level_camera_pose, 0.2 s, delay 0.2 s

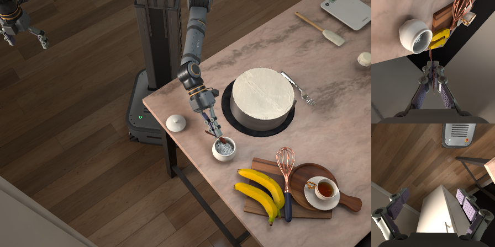R -544 943 814, 0 100 0, 99 0 -14, 106. L 97 1108 556, 42 46 -79, 68 -73 -6, 2. Camera 1245, -1 88 47, 100 1 0
R364736453500600500599500486106 L524777389542546421568427494002

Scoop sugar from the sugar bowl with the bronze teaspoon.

L524777389541546421570428495003
